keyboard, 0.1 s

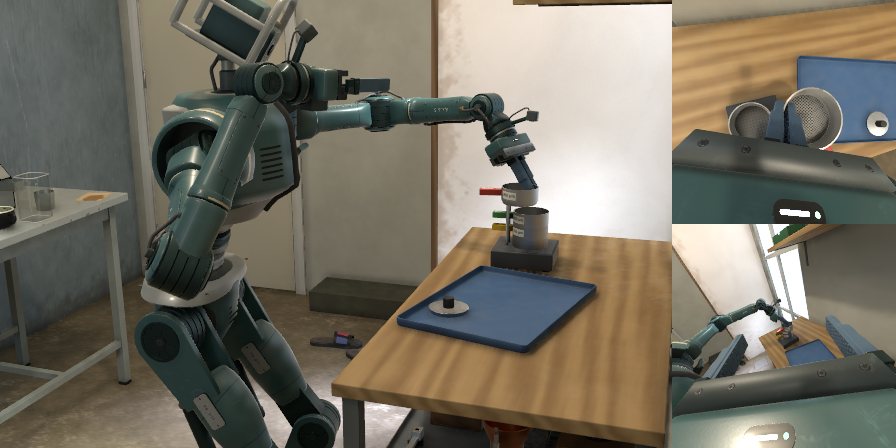R 32 146 1459, 74 7 67, 67 4 -74, 110. L 421 430 1871, 41 81 -42, -72 0 -69, 4. Base. Camera 626, -1 26 97, 100 3 0

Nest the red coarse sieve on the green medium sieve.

L> d4 w12 e2 x4
